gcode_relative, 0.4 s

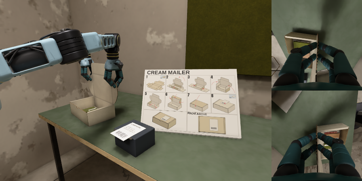R 589 -147 196, 1 8 -100, -99 13 0, 0, tips 19 -6 131, 19 6 131, -19 7 131, -19 -6 130. L 589 141 194, 1 -9 -100, 99 14 0, 0, tips 18 8 130, 19 -4 130, -19 -6 131, -19 6 130. Base. Camera 149 -837 374, 63 74 -26, 75 -66 -4

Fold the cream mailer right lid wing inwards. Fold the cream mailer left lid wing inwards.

T1 G91 G1 X-9.1 Y3.4 Z0.3 A0.3 B0.2 C-17.0 S0.3
T2 G91 G1 X-8.7 Y-3.6 Z0.7 A-0.1 B-0.1 C16.2 S0.0
